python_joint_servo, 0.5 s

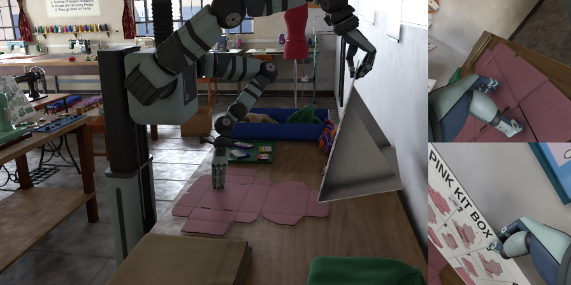R joints 133 2 43 45 64 -43 -44, 628 -140 403, -17 -1 -99, 99 1 -17, 0, tips 13 32 104, 19 42 105, 4 41 105, -10 39 102. L joints 84 29 40 138 2 37 -111, 206 20 13, 0 -3 -100, -8 100 -3, 81, tips 14 8 102, 18 -89 104, 4 -89 105, -11 -90 102. Torso joints 740. Base. Camera 536 -1314 577, -23 93 -29, 97 23 -4
right.servo_j([2.316, 0.042, 0.745, 0.794, 1.124, -0.749, -0.774])
right.gripper.move(0.000)
right.move_thumb(0.013, 0.032, 0.104)
right.move_index(0.019, 0.042, 0.105)
right.move_middle(0.004, 0.041, 0.105)
right.move_ring(-0.010, 0.039, 0.102)
left.servo_j([1.460, 0.511, 0.703, 2.414, 0.039, 0.654, -1.943])
left.gripper.move(0.081)
left.move_thumb(0.014, 0.008, 0.102)
left.move_index(0.018, -0.089, 0.104)
left.move_middle(0.004, -0.089, 0.105)
left.move_ring(-0.011, -0.090, 0.102)
torso.move(0.740)
base.move(0.000, 0.000, 0.000)

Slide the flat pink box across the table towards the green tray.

right.servo_j([2.317, 0.038, 0.740, 0.787, 1.124, -0.757, -0.776])
right.move_thumb(0.016, 0.064, 0.086)
right.move_index(0.015, 0.025, 0.097)
right.move_middle(0.004, 0.035, 0.101)
right.move_ring(-0.010, 0.036, 0.101)
left.servo_j([1.452, 0.503, 0.699, 2.401, 0.047, 0.658, -1.934])
left.move_thumb(0.017, 0.007, 0.103)
left.move_middle(0.004, -0.084, 0.107)
